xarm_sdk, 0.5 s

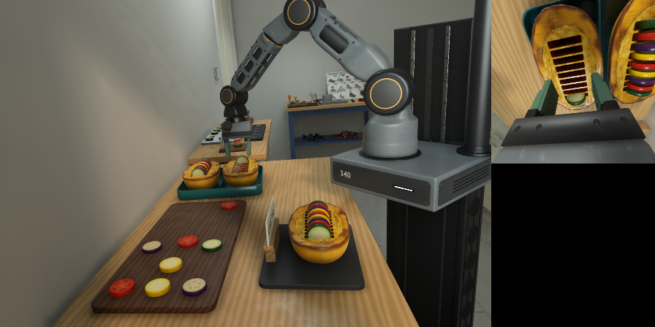R 282 -417 963, 10 10 -99, 79 -62 1, 58. Base. Camera 902 586 1253, -52 -81 -27, -82 56 -10
arm.set_servo_cartesian([282.0, -416.5, 962.7, 179.3, -8.0, 52.0])
arm.set_gripper_position(522)
base.move(0.0, 0.0, 0.0)

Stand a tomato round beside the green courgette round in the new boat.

arm.set_servo_cartesian([382.7, -305.3, 959.1, 180.1, -35.1, 51.8])
base.move(0.2, 0.0, 0.0)
